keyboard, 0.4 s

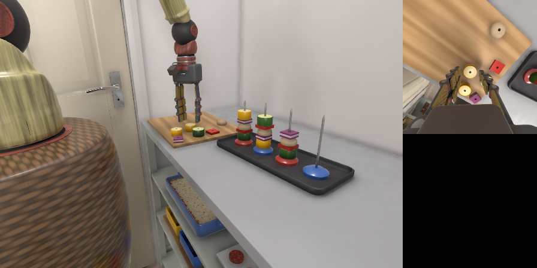R -49 212 796, 1 100 1, 89 -1 -45, 49. Camera 279, -1 33 94, 100 3 0

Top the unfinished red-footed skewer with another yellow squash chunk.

> d1 f4 s1
